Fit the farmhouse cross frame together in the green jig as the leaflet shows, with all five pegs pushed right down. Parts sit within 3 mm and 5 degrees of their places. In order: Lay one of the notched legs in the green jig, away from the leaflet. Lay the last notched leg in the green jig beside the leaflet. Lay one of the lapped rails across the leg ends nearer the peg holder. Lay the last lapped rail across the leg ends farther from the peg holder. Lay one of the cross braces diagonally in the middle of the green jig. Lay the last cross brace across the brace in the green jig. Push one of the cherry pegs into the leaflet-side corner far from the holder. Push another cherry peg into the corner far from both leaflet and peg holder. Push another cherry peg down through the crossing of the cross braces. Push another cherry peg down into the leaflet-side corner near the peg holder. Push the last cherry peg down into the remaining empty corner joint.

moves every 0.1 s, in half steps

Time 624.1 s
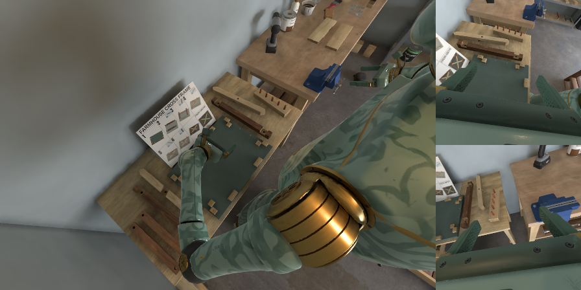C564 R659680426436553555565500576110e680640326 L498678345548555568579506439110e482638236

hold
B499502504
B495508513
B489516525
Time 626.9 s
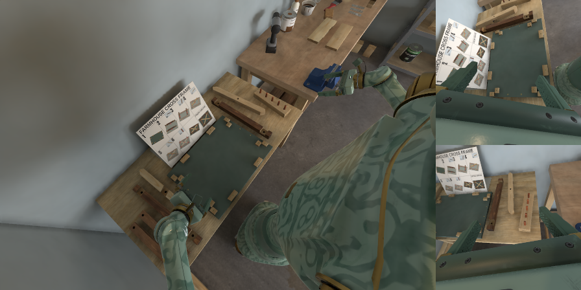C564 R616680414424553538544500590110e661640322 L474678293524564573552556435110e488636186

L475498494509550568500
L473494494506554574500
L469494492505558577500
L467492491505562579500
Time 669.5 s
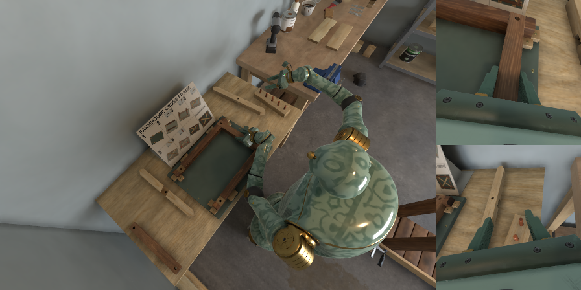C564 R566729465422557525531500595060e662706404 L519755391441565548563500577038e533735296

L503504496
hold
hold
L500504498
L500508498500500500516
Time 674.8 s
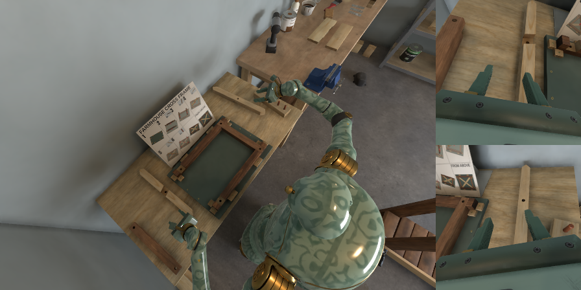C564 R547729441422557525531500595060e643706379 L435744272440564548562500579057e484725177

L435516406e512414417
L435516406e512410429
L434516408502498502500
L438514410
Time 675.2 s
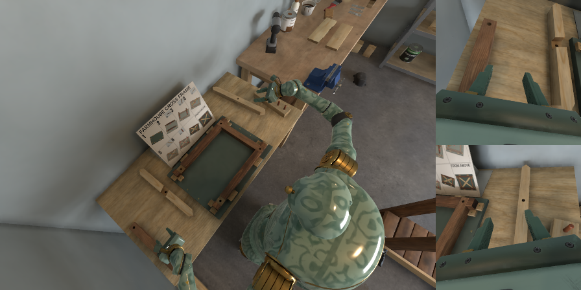C564 R547729441422557525531500595060e643706379 L423748255439564548562500579057e486707161

L448512424e510448473
L459510444e510478485
L478506467
L494500487
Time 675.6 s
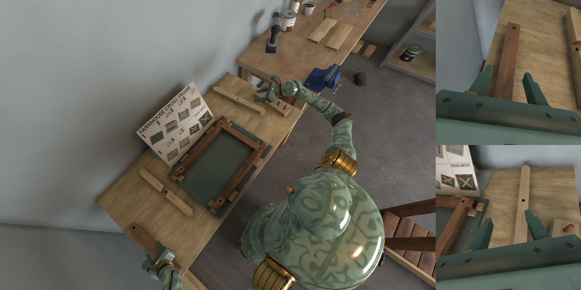C564 R547729441422557525531500595060e643706379 L413750240439563548561499579057e488699157

hold
hold
hold
hold
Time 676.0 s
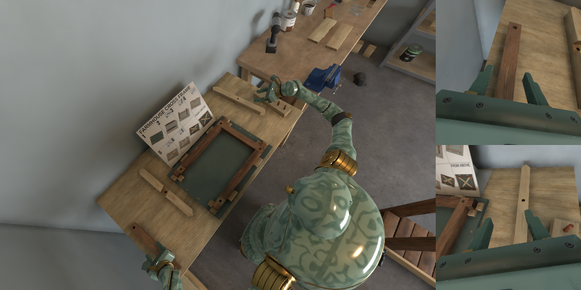C564 R547729441422557525531500595060e643706379 L413750240439563548561500579057e489699157

L495514505
L488530512
L486536512498498500500
L488538512
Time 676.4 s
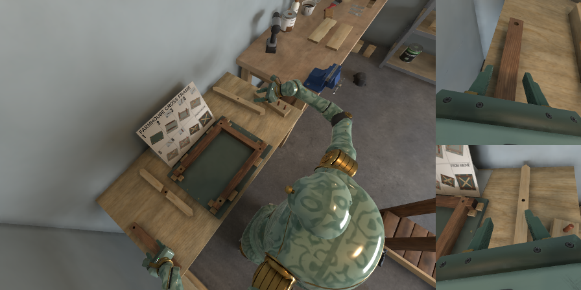C564 R546729441422557525531500595060e643706379 L410756242438563546560500580057e486701160

L490534511
L493528509
L495516503
hold
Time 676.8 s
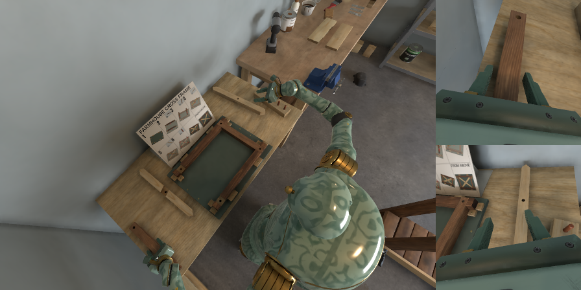C564 R546729441422557525531500595060e643706379 L409761244438564546560500580057e486708163

hold
L502500500500500500460
L502500500500500500460
L502498500500500500460
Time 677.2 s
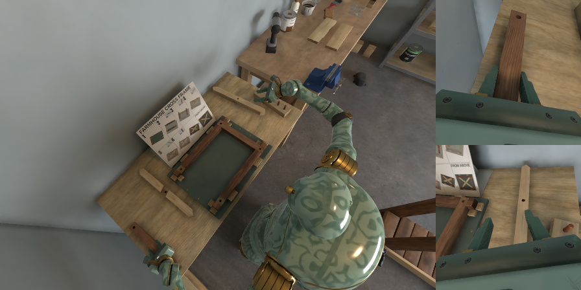C564 R547729441422557525531500595060e643706379 L409761244438564546560500580038e486708163

L500498498500500500490
L500498498500500500490
L500498500500500500490
hold
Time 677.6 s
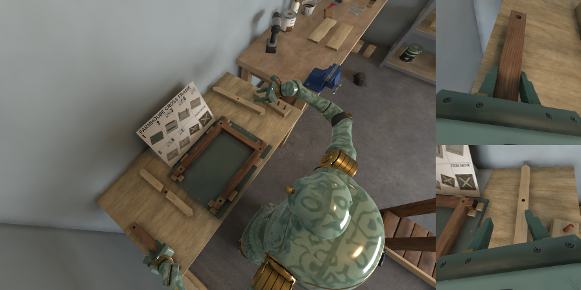C564 R547729441422557525531500595060e643706379 L409761244438564546560500580038e486708163

hold
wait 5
L501498496
L501496496
hold
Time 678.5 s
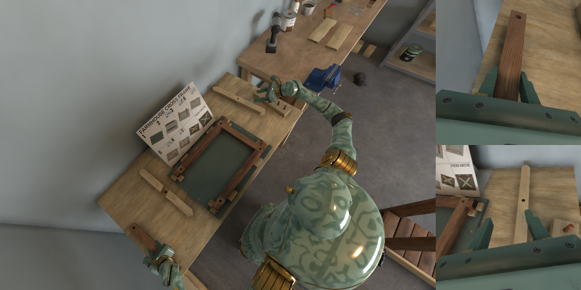C564 R547729441422557525531500595060e643706379 L409761243438564546560500580038e486708162

hold
hold
L502468500
L502436502
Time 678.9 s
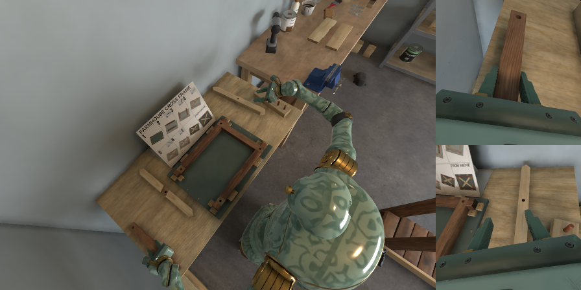C564 R546729441422557525531500595060e643706379 L409756243438563546560500580038e485706162

L510414512e486430488
L522412529e486448496
L541440556e490510511
L555472581e494576531
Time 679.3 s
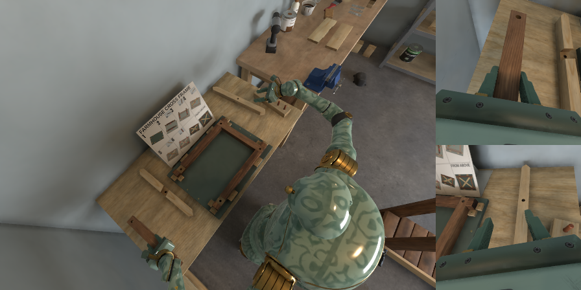C564 R547729441422557525531500595060e643706379 L415743252438564546560500580038e482698162

L563490594502502500500e493606551
L567492598
L569494597
L567494594500502500500
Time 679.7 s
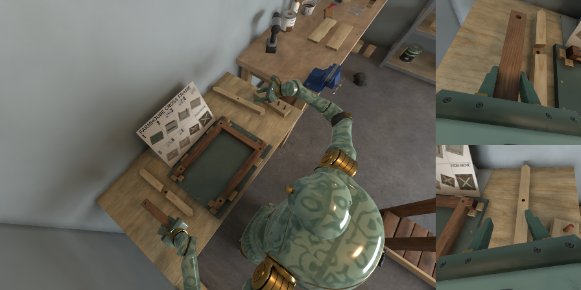C564 R546729441422557525531500595060e643706379 L429741272439564547560500580038e480718175

L567494594500504500500e492576596
L567494594
L569494595
L570494593
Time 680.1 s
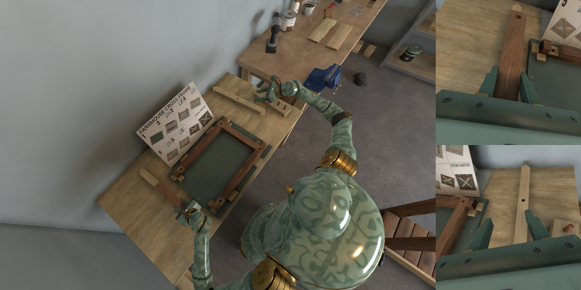C564 R547729441422557525531500595060e643706379 L443741292439564547562500579038e479733196

L568494592502502500500e516548615
L568494592e524540615
L568494592e528530613
L562498588500502500500
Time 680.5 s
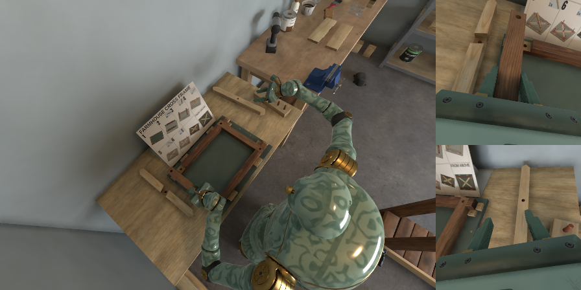C564 R547729441422557525531500595060e643706379 L457740312440564548562500578038e483741220

L548518563
L529534536
L512528512
hold
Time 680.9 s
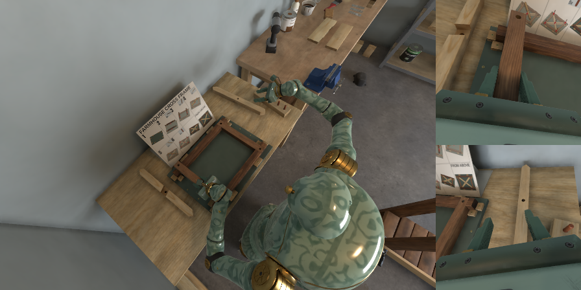C564 R546729441422557525531500595060e643706379 L462745319440564548563500578038e487743229

hold
hold
L498508500
L498518502
L498524500
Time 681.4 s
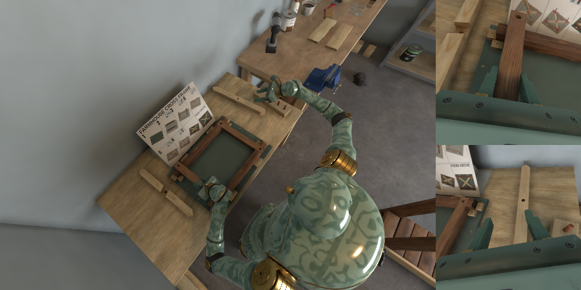C564 R547729441422557525531500595060e643706379 L461747319440564548563500578038e486743228

L500524498500500502500
L500526498
L502526498
L502524500
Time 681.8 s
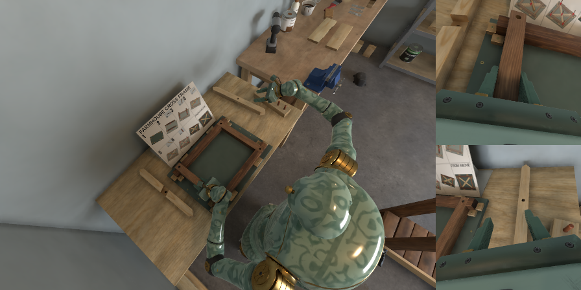C564 R547729441422557525531500595060e643706379 L461753319440564548563500578038e487744225

L500524500
L500514498
hold
hold
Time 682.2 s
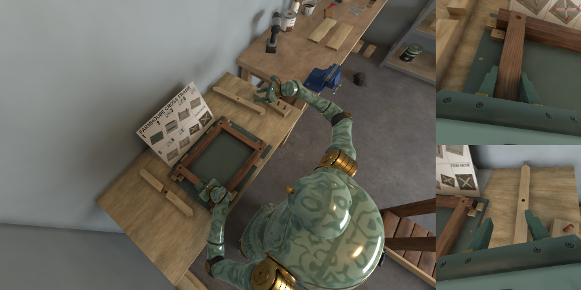C564 R547729441422557525531500595060e643706379 L461756319440563548563500578038e487744224

hold
L500504500
L500508500500500500516
hold
L500504498
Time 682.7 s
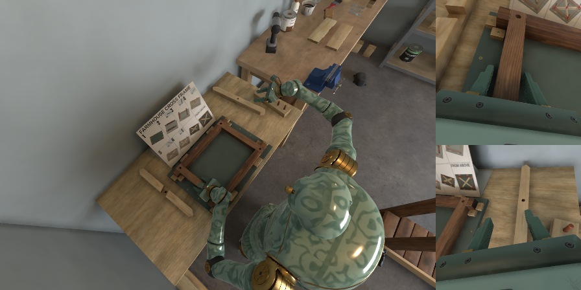C564 R547729441422557525531500595060e643706379 L461757319440563548563500578054e487744224

hold
L500496498
L503470494
L498446488500500500504
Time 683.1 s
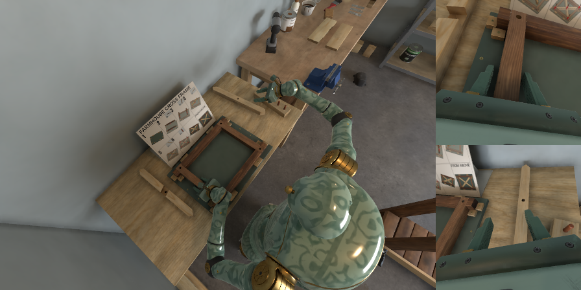C564 R547729441422557525531500595060e643706379 L461755319440564548563501578054e487744224

L467442475
L430454464502498502500
L405472456
L399490455502498502500
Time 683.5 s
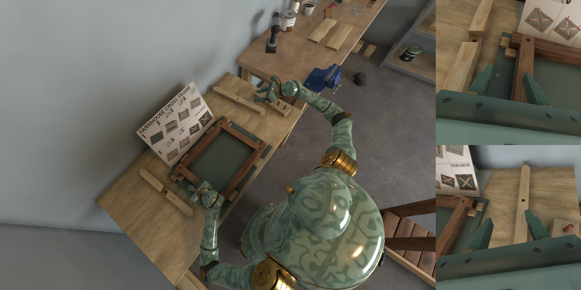C564 R547729441422557525531500595060e643706379 L449746312439563548562500578058e480739218

L397504455
L403512458504500503500e480470445
L418518462504500503500
L441518472
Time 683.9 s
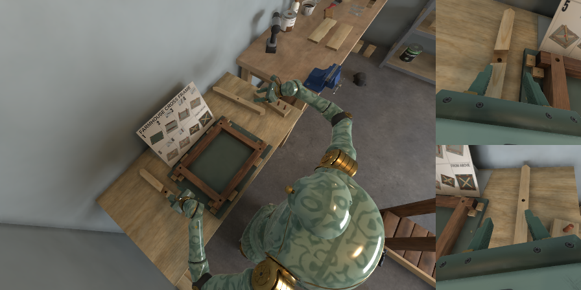C564 R547729441422557525531500595060e643706379 L429748303438561549562500579058e475732207

L468512485
hold
L500500498
hold
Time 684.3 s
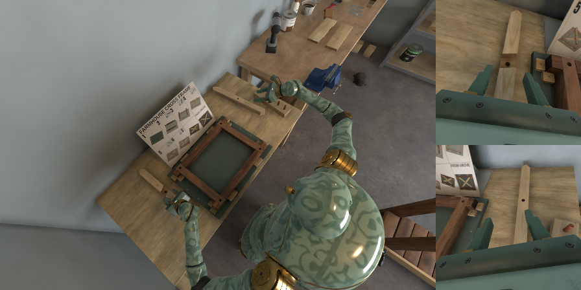C564 R547729441422557525531500595060e643706379 L425750301437561549562500579058e474731205

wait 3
L502500500
hold
hold
L500500500
hold
L495510503
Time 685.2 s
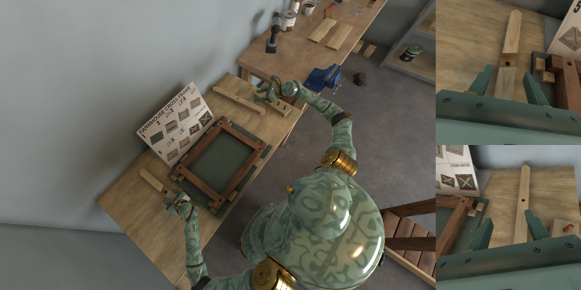C564 R547729441422557525531500595060e643706379 L425750302437561549562500579058e475731205

L489532508
L486546512500498502500
L486546512
L491532509
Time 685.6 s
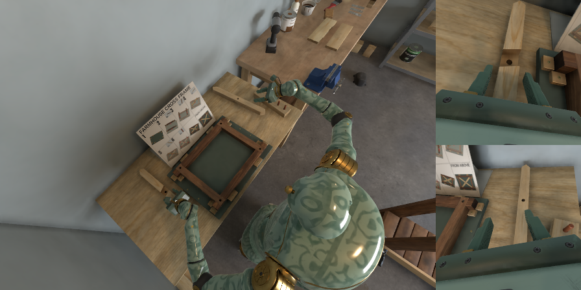C564 R547729441422557525531500595060e643706379 L422759304436560548561501579058e476733208

L495514503
hold
hold
L500500498500500500460
L500500498500500500460
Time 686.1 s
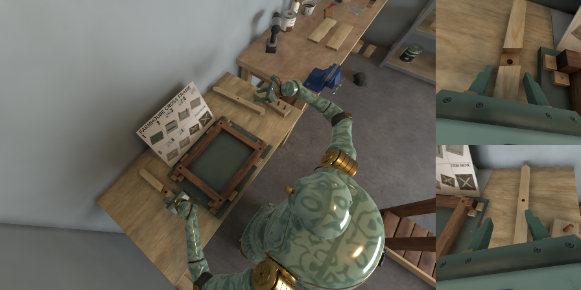C564 R547729441422557525531500595060e643706379 L422760304436560548561501579046e476734208

L500500500500500500460
L500498500500500500490
L500498500500500500490
L500498500500500500490
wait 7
L500496498
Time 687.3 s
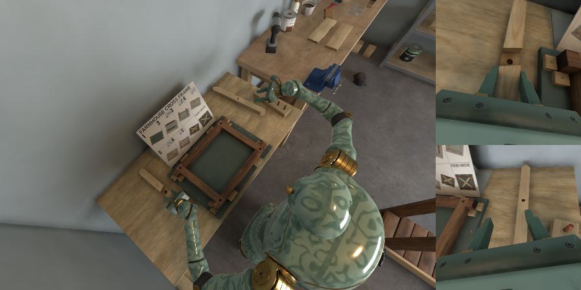C564 R547729441422557525531500595060e643706379 L422760304437560548561501579038e476734208

hold
hold
hold
L500472500
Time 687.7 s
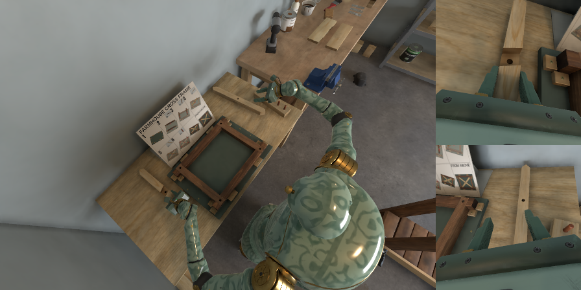C564 R546729441422557525531500595060e643706379 L422760304437561548561501579038e476734208

L502442498
L505412497
L513402492502502500500
L542416478502504500500
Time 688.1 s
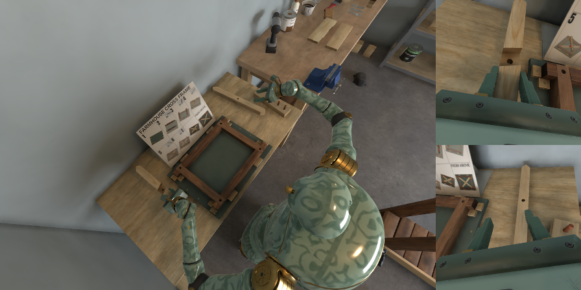C564 R546729441422557525531500595060e643706379 L424742303438561549562500579038e472729208

L571442468502506502500e505496464
L594466475502514502500e513506463
L604480493500522500500
L607490515500528500500
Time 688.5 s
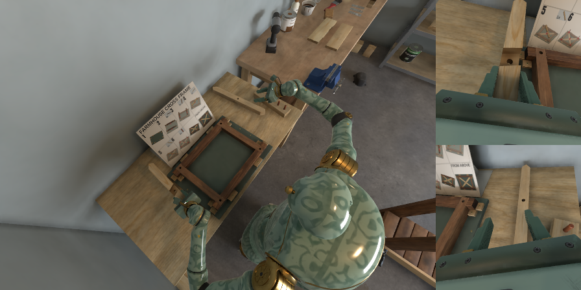C564 R547729441422557525531500595060e643706379 L443736299443561556570501571038e474729201

L604496535500532500500
L600498552500536500500
L592498562502538500500
L583500568502538500500e505516547
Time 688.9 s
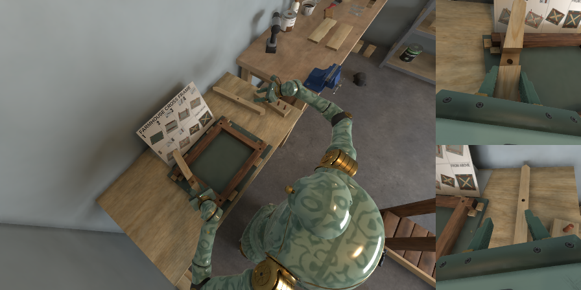C564 R547729441422557525531500595060e643706379 L463736311459560568586501551038e474731206

L578502574500536500500e504516555
L574502577500536500500e503510561
L570502579502536500500e501506561
L568502578502538498500e501502561
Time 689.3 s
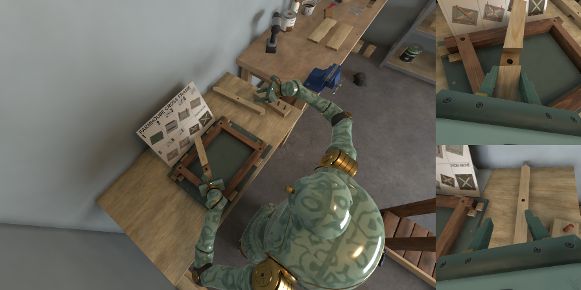C564 R547729441422557525531500595060e643706379 L476737325476561576596501530038e475733219

L565504580502538498500e503500565
L561506581502536500500e507496566
L558514577502534500500e509496562
L541526554502524500500e512504540
